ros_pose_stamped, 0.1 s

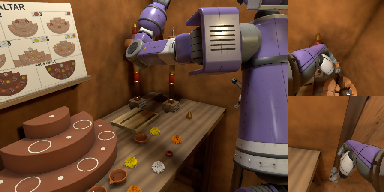R 435 -183 69, 34 22 -91, 54 -84 0, 30, tips 16 16 107, 16 78 108, 6 43 74, -10 40 66. L 650 216 457, 46 -52 -72, -63 -77 15, 2, tips 15 -34 124, 16 -58 126, 7 -45 63, -11 -43 56. Base. Camera -549 451 562, 92 -11 -37, -12 -99 -2
right_pose: {position: {x: 0.4353, y: -0.1827, z: 0.0689}, orientation: {x: -0.938, y: -0.277, z: -0.198, w: 0.060}}
right_gripper: {position: 0.0302}
right_thumb: {thumb_x: 0.0164, thumb_y: 0.0156, thumb_z: 0.1072}
right_index: {index_x: 0.0158, index_y: 0.0783, index_z: 0.1077}
right_middle: {middle_x: 0.0060, middle_y: 0.0433, middle_z: 0.0741}
right_ring: {ring_x: -0.0098, ring_y: 0.0402, ring_z: 0.0659}
left_pose: {position: {x: 0.6498, y: 0.2157, z: 0.4567}, orientation: {x: 0.882, y: -0.284, z: 0.325, w: 0.191}}
left_gripper: {position: 0.0023}
left_thumb: {thumb_x: 0.0151, thumb_y: -0.0343, thumb_z: 0.1240}
left_index: {index_x: 0.0158, index_y: -0.0577, index_z: 0.1255}
left_middle: {middle_x: 0.0068, middle_y: -0.0455, middle_z: 0.0627}
left_ring: {ring_x: -0.0107, ring_y: -0.0429, ring_z: 0.0557}
base: {forward: 0.0000, left: 0.0000, turn_left: 0.000}

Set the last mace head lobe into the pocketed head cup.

right_pose: {position: {x: 0.4353, y: -0.1828, z: 0.0689}, orientation: {x: -0.938, y: -0.277, z: -0.198, w: 0.060}}
right_gripper: {position: 0.0305}
right_thumb: {thumb_x: 0.0158, thumb_y: 0.0162, thumb_z: 0.1073}
right_index: {index_x: 0.0157, index_y: 0.0781, index_z: 0.1077}
right_middle: {middle_x: 0.0060, middle_y: 0.0435, middle_z: 0.0738}
right_ring: {ring_x: -0.0098, ring_y: 0.0402, ring_z: 0.0660}
left_pose: {position: {x: 0.6375, y: 0.2005, z: 0.4556}, orientation: {x: 0.886, y: -0.276, z: 0.321, w: 0.190}}
left_gripper: {position: 0.0000}
left_thumb: {thumb_x: 0.0167, thumb_y: -0.0498, thumb_z: 0.1188}
left_index: {index_x: 0.0186, index_y: -0.0414, index_z: 0.1194}
left_middle: {middle_x: 0.0068, middle_y: -0.0450, middle_z: 0.0629}
left_ring: {ring_x: -0.0108, ring_y: -0.0429, ring_z: 0.0557}
base: {forward: -0.0001, left: -0.0002, turn_left: 0.000}
